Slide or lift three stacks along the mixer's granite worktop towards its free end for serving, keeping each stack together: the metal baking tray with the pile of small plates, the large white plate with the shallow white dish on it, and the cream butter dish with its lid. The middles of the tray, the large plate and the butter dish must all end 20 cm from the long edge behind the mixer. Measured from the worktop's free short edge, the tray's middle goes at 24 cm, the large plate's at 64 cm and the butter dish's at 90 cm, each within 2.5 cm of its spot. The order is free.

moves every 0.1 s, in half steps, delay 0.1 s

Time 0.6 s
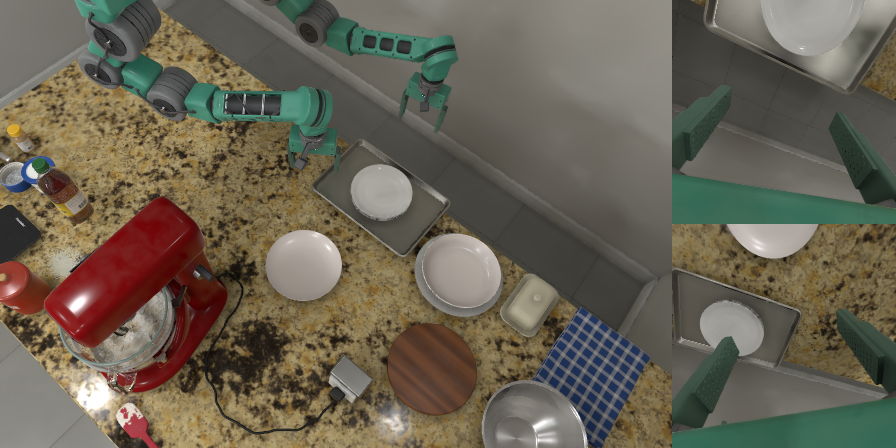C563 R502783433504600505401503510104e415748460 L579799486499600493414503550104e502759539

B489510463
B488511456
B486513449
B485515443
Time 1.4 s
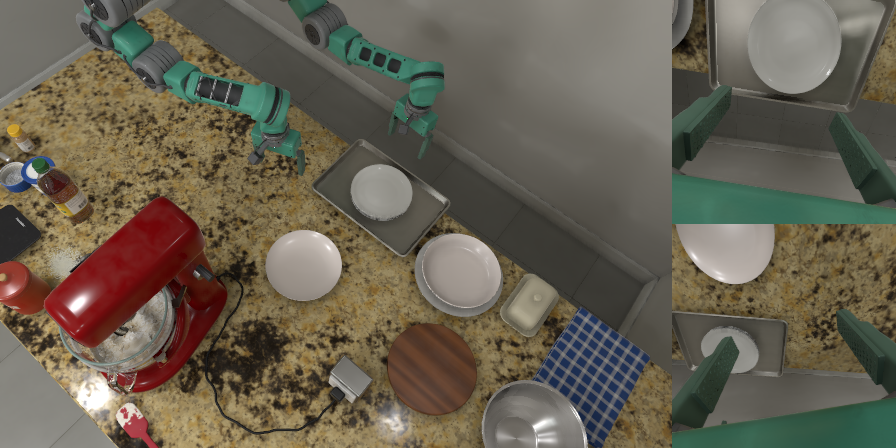C563 R478783433505600504407503537104e402748483 L566799463497600493431503572104e507759535

B479522420
B478523417
B477524414
B476524412
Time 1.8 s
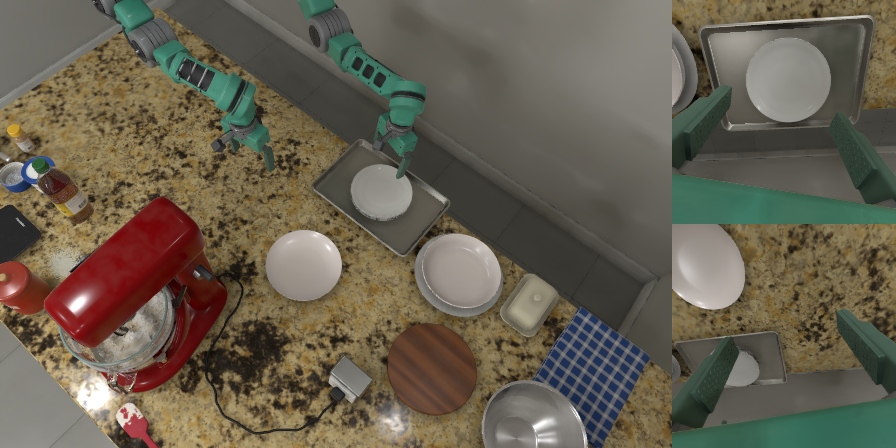C563 R460783438506600503418503557104e396748504 L552799448495600494449502586104e510759531

B476524411
B476524411
B476524411
B476524413
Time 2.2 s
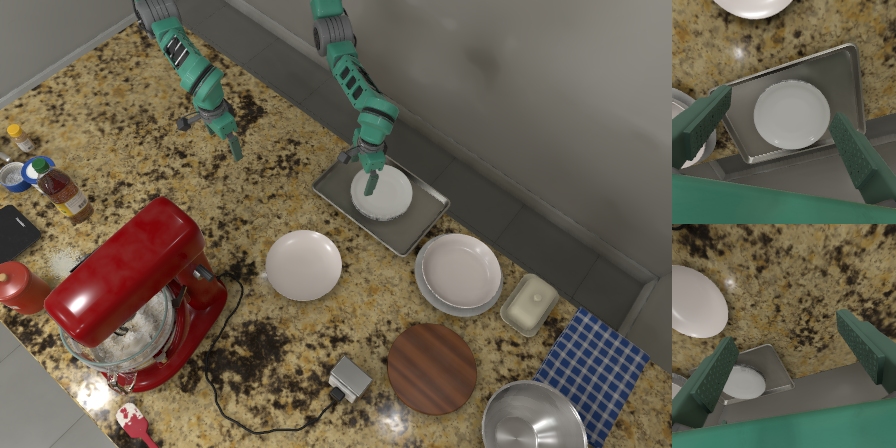C563 R440783449506600501435503576104e395748529 L532799435494600496472502596104e513759526

B477524413
B477523416
B478522418
B479521422
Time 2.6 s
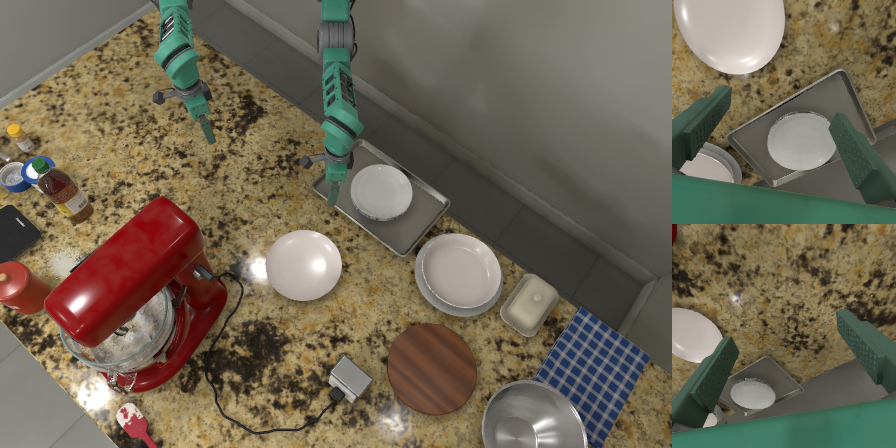C563 R425783464506600500456503590104e401748552 L510799427493600497497502600104e514759521

B480520426
B481519430
B482517435
B484516440
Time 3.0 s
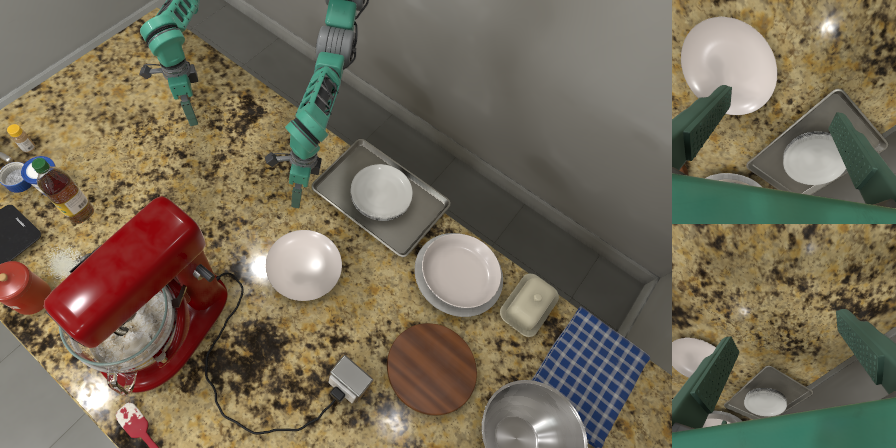C563 R416783477506600498473503596104e410748571 L493799426493600499516502599104e514759516

B485514447
B487513453
B489510460
B491509467
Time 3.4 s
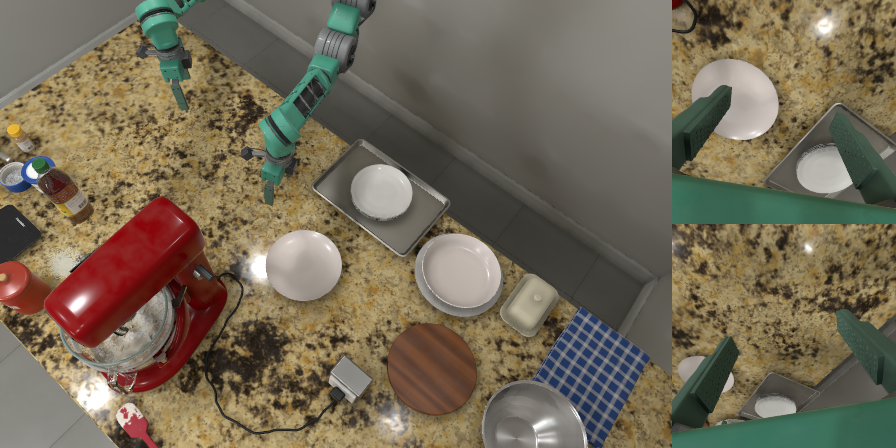C563 R410783492506600497491503600104e420748583 L476799427493600500533502594104e514759512

B492507474
B494505481
B497502489
hold
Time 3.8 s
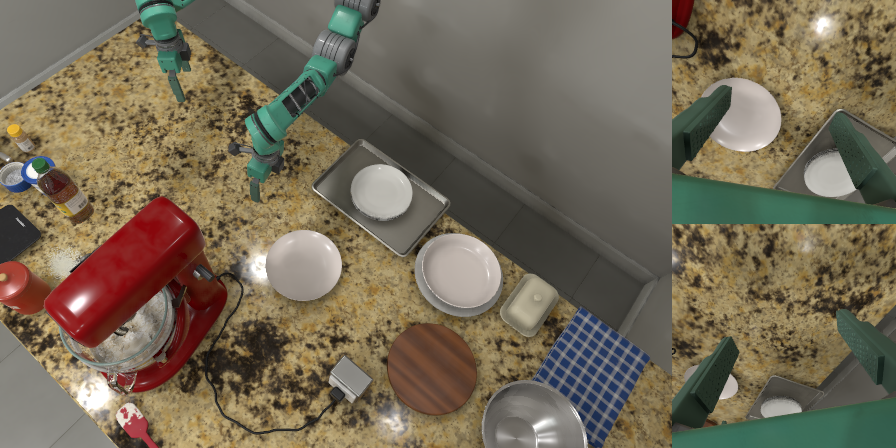C563 R408783498506600497499503600104e425748589 L469799428493600500540503592104e513759511

hold
hold
hold
R504502496500502504500 L508502500500496500500
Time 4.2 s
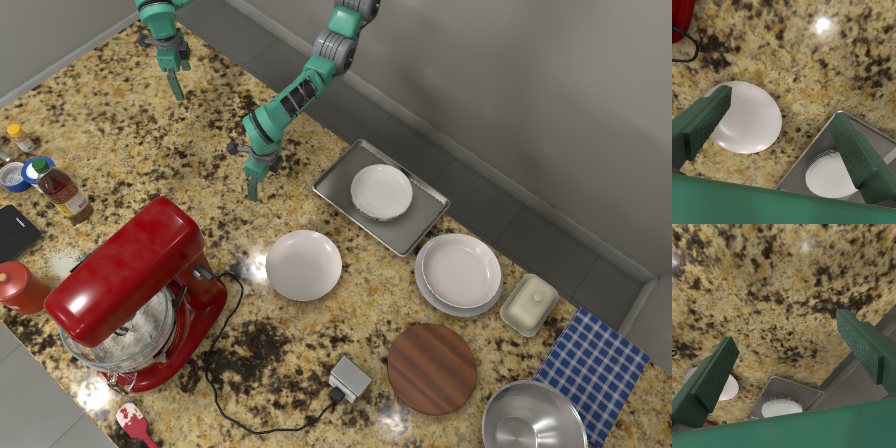C563 R407783499505600497500503600104e425748589 L468799429493600501541503591104e513759511

R508506490498504510500 L518506500498490502500
R518514482498506520500 L536510500496480502500
R524520476496508528500 L550514500496472502500
R530522468492512534500 L562518498496464504500
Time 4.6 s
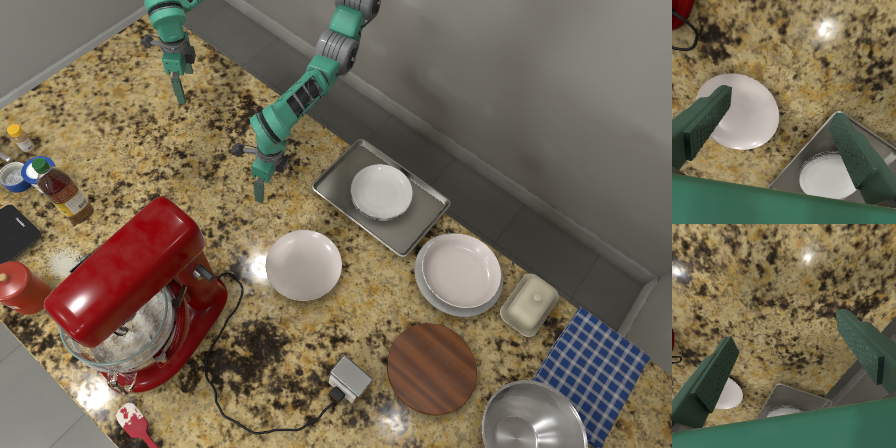C563 R410785497496600496503504600104e426749589 L472801429491600498533505594104e515761513

R532522464488512536500 L564518498494462504500
R534520462484512536500 L562518498494460504500
R534520462482512536500 L560516498494460504500
R534518462476510534500 L558516498494460504500
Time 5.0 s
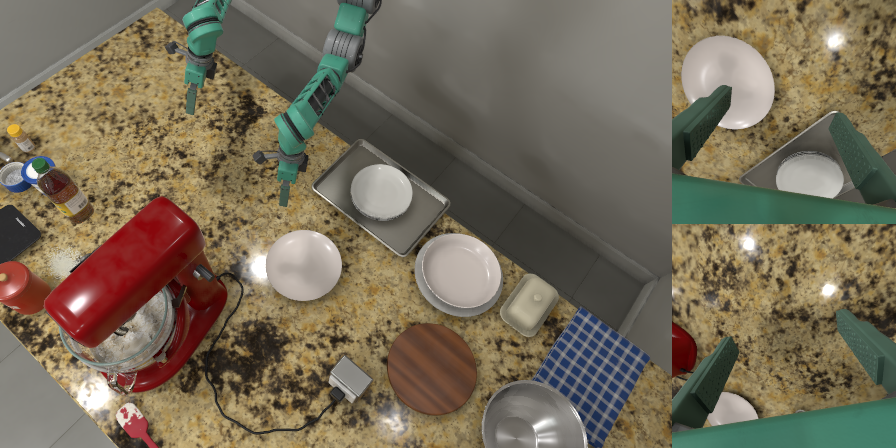C563 R415789491475596490508512599104e430753588 L484804428490599493510508599104e520765519

R536520464474508530500 L556516498494460504500
R536518466470506528500 L554516498494460504500
R538516464468506526500 L552514498494460504500
R538516466466504524500 L552514498494460504500
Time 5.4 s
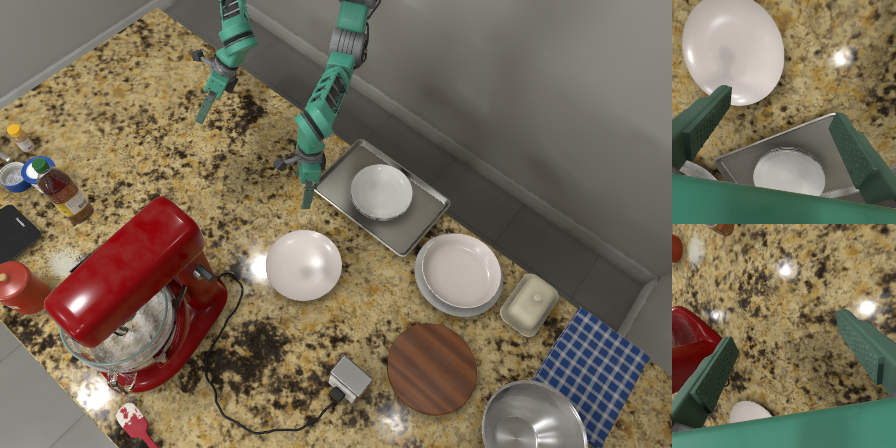C563 R422792483454585477510531595104e433758588 L495807428490598486482512598104e523768526

R540514466464502520500 L550514498494460504500
R540516468462498518500 L550514498494458504500
R542514468460496514500 L548514498494460504500
R542514468460494510500 L548514498494460504500
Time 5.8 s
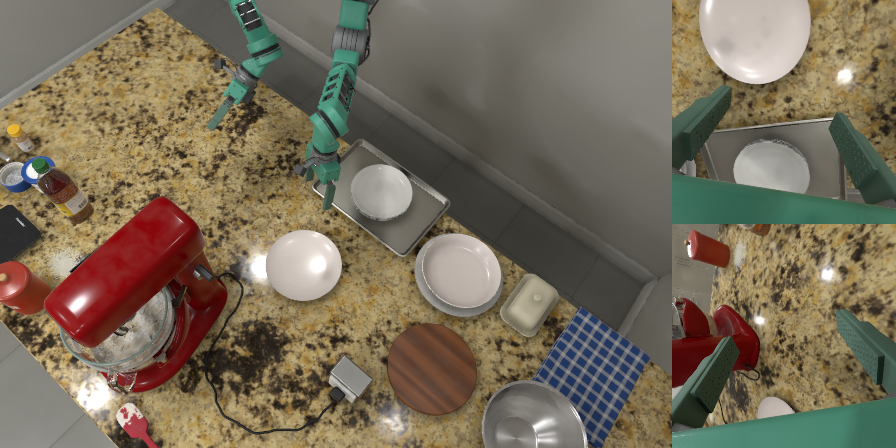C563 R431796476441567456504557582104e435763591 L506810428492597478452516586104e525770532

R544514468458492506500 L548512498494460504500
R546514470458490504500 L548512498494460504500
R546514474460488500500 L546512500494460504500
R548514474462484496500 L546512500494460504500
